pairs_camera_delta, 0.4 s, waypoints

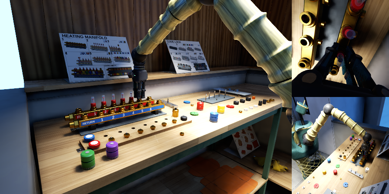R -38 -11 1008, 0 97 25, -57 -20 80, 20. Base. Camera 1218, 0 -97 -25

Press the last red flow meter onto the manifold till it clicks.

position x=-1 y=-3 z=-1 rotation rx=-0.3 ry=+0.2 rz=-0.3 grip=-20 | base forward=+0 left=+0 turn_left=+0.0
